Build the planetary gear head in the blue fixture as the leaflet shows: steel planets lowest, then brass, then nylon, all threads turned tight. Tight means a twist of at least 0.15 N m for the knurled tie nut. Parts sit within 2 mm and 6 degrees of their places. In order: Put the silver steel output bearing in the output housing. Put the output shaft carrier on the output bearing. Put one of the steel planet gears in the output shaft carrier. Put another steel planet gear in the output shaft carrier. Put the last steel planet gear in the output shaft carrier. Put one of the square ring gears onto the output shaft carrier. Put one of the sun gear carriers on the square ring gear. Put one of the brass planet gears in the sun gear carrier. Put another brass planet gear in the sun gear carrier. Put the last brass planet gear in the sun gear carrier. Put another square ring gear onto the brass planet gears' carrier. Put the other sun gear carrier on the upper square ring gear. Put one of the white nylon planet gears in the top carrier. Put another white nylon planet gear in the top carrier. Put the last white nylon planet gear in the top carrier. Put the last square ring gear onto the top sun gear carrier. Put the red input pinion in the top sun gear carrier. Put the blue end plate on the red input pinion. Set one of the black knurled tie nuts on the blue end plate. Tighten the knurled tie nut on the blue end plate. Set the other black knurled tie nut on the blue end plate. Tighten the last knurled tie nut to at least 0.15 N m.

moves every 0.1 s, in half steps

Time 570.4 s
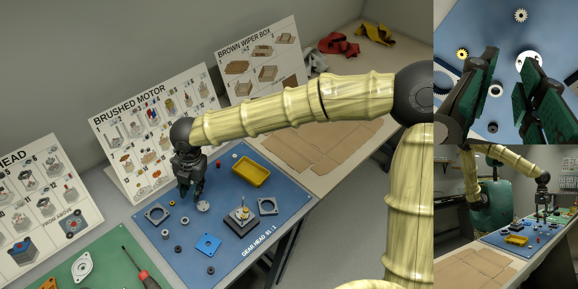C547 R480699392500600499593500462027e585583360

R430548527502522500500e414520519
R442538520502518502500e432520514
R456528516500512502500
R474514510500508502500
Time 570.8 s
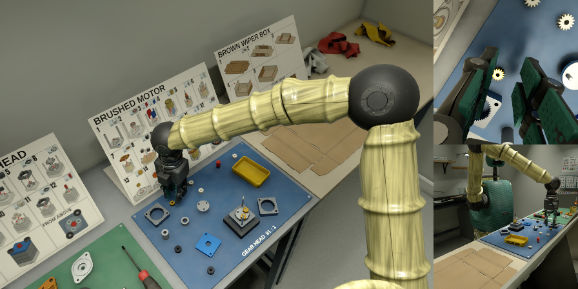C547 R469707396500600499588499452027e569588363

R490504504
R498500500
hold
hold
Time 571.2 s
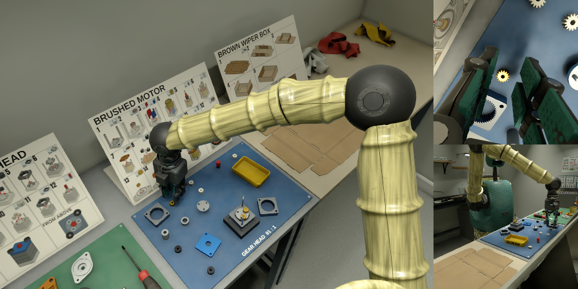C547 R468707396500600500587500451027e568588364

R500512500
R502524500500498500500
R502528500
R500522500
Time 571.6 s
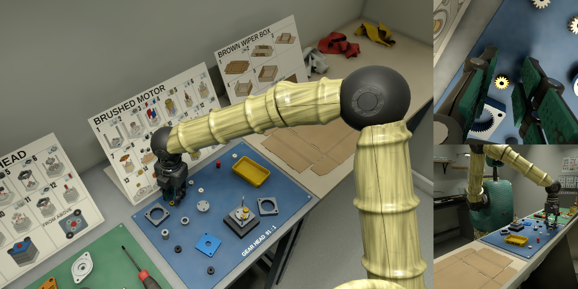C547 R469711396500600500587500452027e566589365

R500516500
R500510500
hold
hold
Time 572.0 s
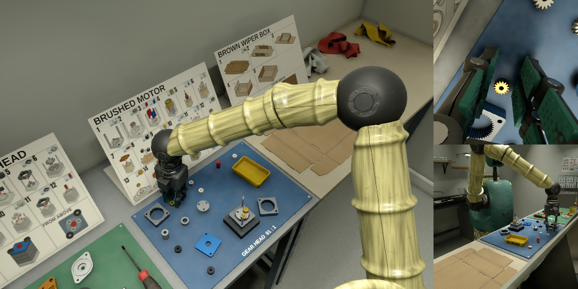C547 R469713396500600500587500452027e565590365

R500500498502500500484
hold
hold
hold
hold
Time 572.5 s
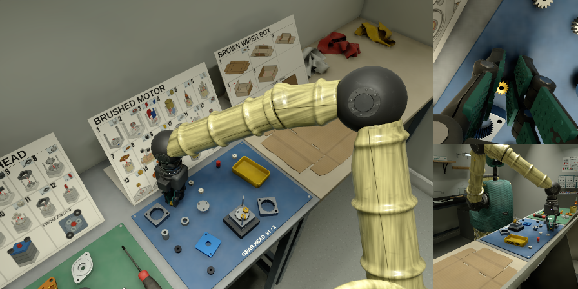C547 R469713396500600501587501452014e565589365

hold
R500486500
R502470498e516494498
R518456494
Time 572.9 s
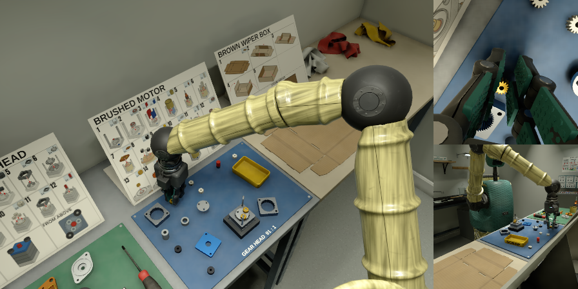C547 R469709396500600501587501452014e567589364

R538452490
R560446482
R574442477e584470469
R580442475e590474469
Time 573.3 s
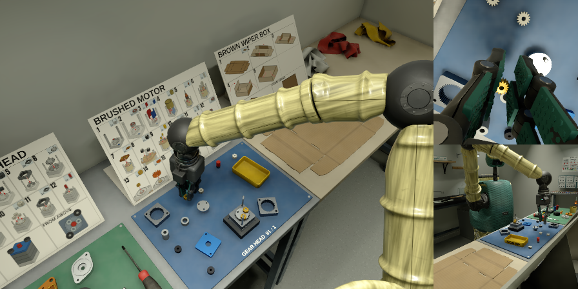C547 R482698392499600501587501452014e581582358

R580446475e588476465
R580452475498502498500e586480463
R578458475e584486465
R580470475e584490467
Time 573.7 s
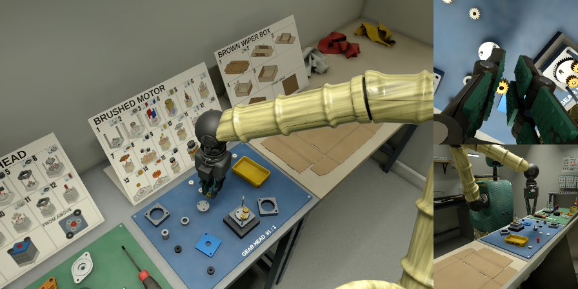C547 R499688387499600501587501451014e600578351

R580482475e578494469
R572494477e570498473
R562500482
R548504486
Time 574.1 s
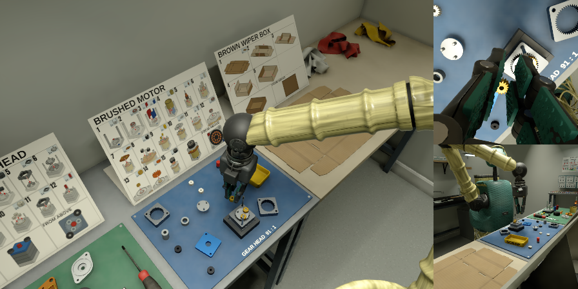C547 R514687383499600500587501451014e616577345

R534502490
R518502494
hold
hold
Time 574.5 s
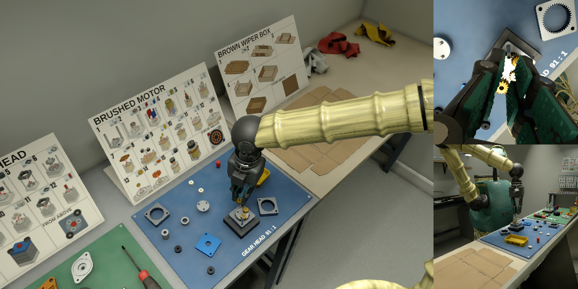C547 R518687382500600500587500451014e620577343

hold
R498504500
R498512500
R498526500e494506514
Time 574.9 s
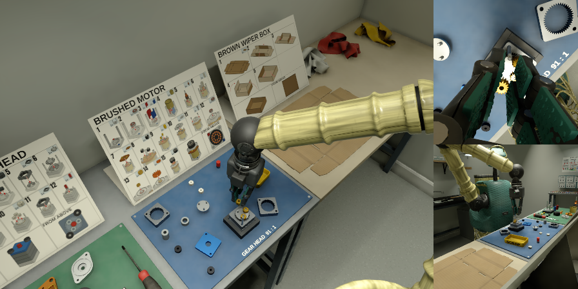C547 R518689382500600500587500451014e619577343

R500536500
R500536500
R500530500
R498522500
